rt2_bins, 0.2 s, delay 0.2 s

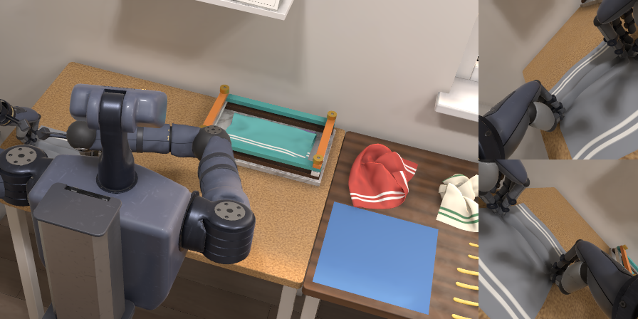R 393 237 809, 3 0 -100, 98 22 3, 0, tips 15 31 123, 21 44 124, 5 42 123, -13 47 122, -28 49 110. L 403 420 808, 2 0 -100, -97 24 -2, 0, tips 14 -40 122, 21 -46 124, 3 -46 125, -13 -47 122, -28 -49 110. Base. Camera -839 -427 2144, 71 15 -69, 28 -96 8

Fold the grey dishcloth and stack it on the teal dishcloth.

0 128 128 133 128 128 128 255 128 128 128 128 128 128 128 128 128 128 128 128 128 128 128 127 128 134 128 128 128 255 128 128 128 128 128 128 128 128 128 128 128 128 128 128 128 128 128 128
